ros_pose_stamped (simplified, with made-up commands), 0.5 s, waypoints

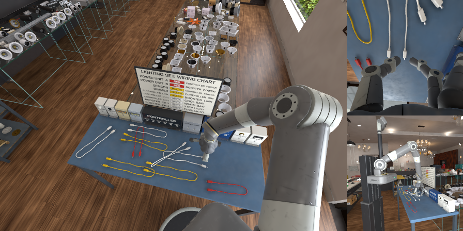R 378 360 70, 0 -5 -100, 81 58 -3, 22, tips 0 -24 176, 30 125 157, 0 22 178, -30 124 158. Base. Head 48 54. Camera -11 211 968, 39 44 -81, 75 -67 0
pose: {position: {x: 0.3777, y: 0.3599, z: 0.0698}, orientation: {x: 0.455, y: 0.890, z: -0.023, w: 0.010}}
gripper: {position: 0.0223}
thumb: {thumb_x: 0.0000, thumb_y: -0.0240, thumb_z: 0.1760}
index: {index_x: 0.0303, index_y: 0.1247, index_z: 0.1569}
middle: {middle_x: 0.0000, middle_y: 0.0216, middle_z: 0.1781}
ring: {ring_x: -0.0303, ring_y: 0.1235, ring_z: 0.1581}
base: {forward: 0.0000, left: 0.0000, turn_left: 0.000}
head: {pan: 0.843, tilt: 0.943}

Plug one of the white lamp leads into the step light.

pose: {position: {x: 0.3794, y: 0.3558, z: 0.0658}, orientation: {x: 0.455, y: 0.890, z: -0.024, w: 0.011}}
gripper: {position: 0.0226}
thumb: {thumb_x: 0.0000, thumb_y: -0.0235, thumb_z: 0.1764}
index: {index_x: 0.0303, index_y: 0.1235, index_z: 0.1571}
middle: {middle_x: 0.0000, middle_y: 0.0220, middle_z: 0.1782}
ring: {ring_x: -0.0303, ring_y: 0.1251, ring_z: 0.1573}
base: {forward: 0.0000, left: 0.0000, turn_left: 0.001}
